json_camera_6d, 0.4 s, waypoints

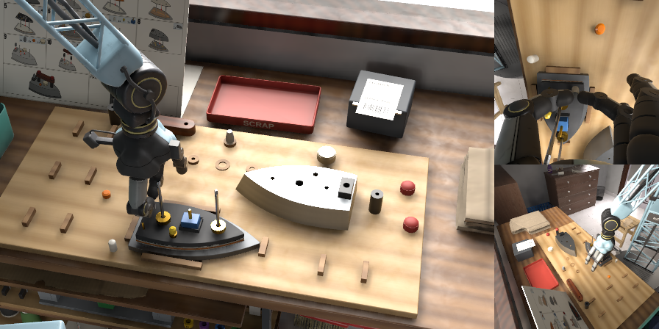R -174 64 1386, 2 71 71, 21 -69 69, 5, tips 0 -17 159, 30 95 176, 0 11 162, -30 95 176. Base. Camera 1088, -2 -71 -71
{"arm": {"position": [-0.174, 0.064, 1.386], "rotation": [-0.978, -0.137, 0.159, 0.210, -0.692, 0.691], "gripper": 0.005, "thumb": [0.000, -0.017, 0.159], "index": [0.030, 0.095, 0.176], "middle": [0.000, 0.011, 0.162], "ring": [-0.030, 0.095, 0.176]}, "base": [0.000, 0.000, 0.000]}

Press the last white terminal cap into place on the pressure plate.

{"arm": {"position": [-0.180, 0.062, 1.376], "rotation": [-0.983, -0.118, 0.139, 0.182, -0.694, 0.696], "gripper": 0.022, "thumb": [0.000, -0.026, 0.158], "index": [0.030, 0.112, 0.167], "middle": [0.000, 0.022, 0.161], "ring": [-0.030, 0.111, 0.168]}, "base": [0.000, 0.000, 0.000]}
